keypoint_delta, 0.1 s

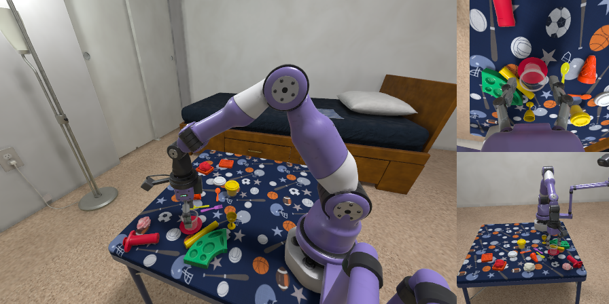R -111 383 344, 0 100 0, -13 0 99, 58. Camera 925, 0 47 88, 100 0 0

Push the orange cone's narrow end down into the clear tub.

R507488517490499499489499499
